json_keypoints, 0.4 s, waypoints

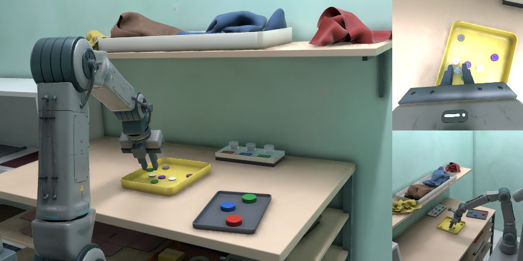R 544 166 47, 47 16 -87, 31 -95 0, 22. Base. Camera -459 -610 451, 83 51 -24, 51 -86 -6
{"arm": {"points": [487.4, 147.9, 151.5, 537.4, 186.3, 47.3, 550.5, 146.7, 47.3]}, "base": [0.0, 0.0, 0.000]}

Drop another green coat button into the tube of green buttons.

{"arm": {"points": [609.1, 53.2, 187.4, 664.9, 81.0, 83.0, 670.3, 41.8, 83.0]}, "base": [-0.2, 0.0, 0.000]}
